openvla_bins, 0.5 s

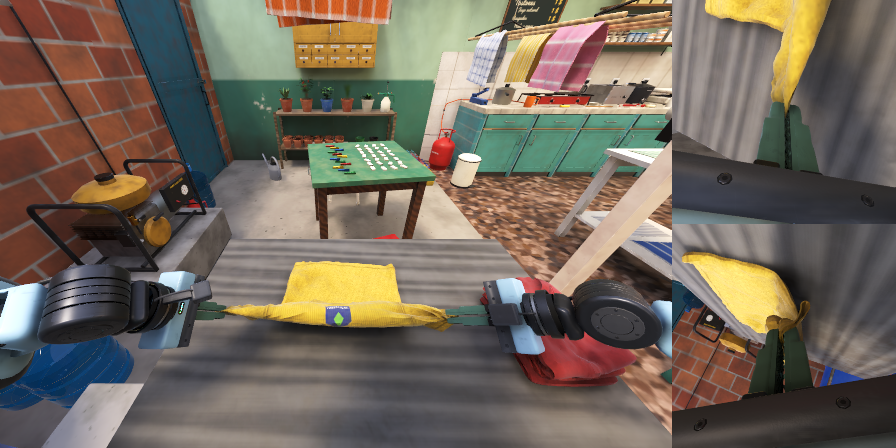R 235 183 446, -65 32 69, 2 92 -40, 4. L -237 176 449, 26 40 88, 0 91 -41, 2. Base. Head 0 36. Camera 529, 0 -81 -59

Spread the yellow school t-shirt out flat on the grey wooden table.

127 185 111 99 137 123 14 128 186 112 99 128 127 1 128 128 128 128 128
